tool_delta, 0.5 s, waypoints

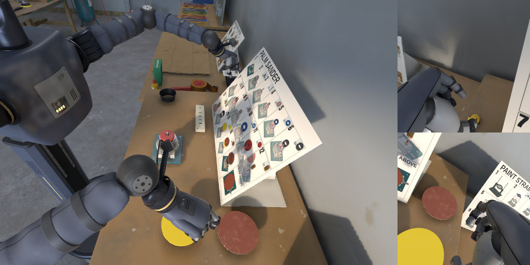R 17 503 192, 0 100 0, 98 0 -20, 38, tips 15 11 114, 15 84 115, 6 43 74, -10 40 66, -21 39 59. L 208 485 935, 33 93 -18, -62 6 -78, 24, tips 15 -20 125, 15 -74 126, 6 -44 74, -10 -41 66, -21 -39 60. Base. Camera 656, 4 70 71, 100 -6 0

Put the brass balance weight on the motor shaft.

R500500500500500500501t500500500i500500500m500500499r500500500l500500500 L455474612500504480501t500500500i500500500m500500500r500500500l500500499 B500500500
